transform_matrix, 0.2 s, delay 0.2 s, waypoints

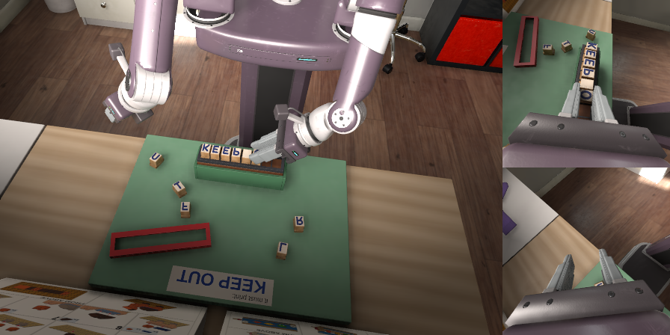R 363 -325 183, -40 -52 -75, -79 61 0, 48. L 385 -19 120, 0 -73 -68, -100 1 0, 25. Base. Camera 899 -1 765, -59 -3 -81, -13 99 5
right matrix: -0.455 -0.795 -0.401 0.363 -0.601 0.607 -0.520 -0.325 0.657 0.004 -0.754 0.183; gripper: 0.048
left matrix: -0.005 -1.000 -0.005 0.385 -0.681 0.007 -0.732 -0.019 0.732 0.000 -0.681 0.120; gripper: 0.025
base: 0.000 0.000 0.000

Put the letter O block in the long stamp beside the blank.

right matrix: -0.455 -0.795 -0.401 0.364 -0.601 0.607 -0.520 -0.325 0.657 0.004 -0.754 0.183
left matrix: 0.007 -1.000 0.001 0.384 -0.685 -0.006 -0.729 -0.019 0.729 0.004 -0.685 0.116; gripper: 0.021
